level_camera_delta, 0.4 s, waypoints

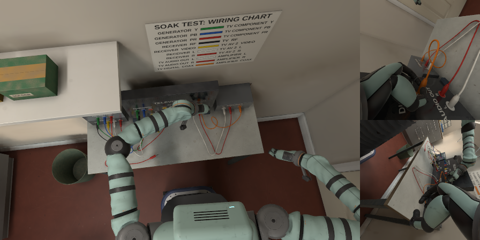R 449 1095 166, 7 91 40, -98 0 19, 9, tips 14 24 91, 15 54 92, 5 37 62. L 101 1073 365, -4 93 37, -99 0 -10, 2, tips 16 -28 91, 15 -48 91, 6 -38 53. Base. Camera 1218, 0 96 28, 100 0 0

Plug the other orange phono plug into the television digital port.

R500500500i500500500m500499500 L502500491500500500498t499496498i501504498m500500500
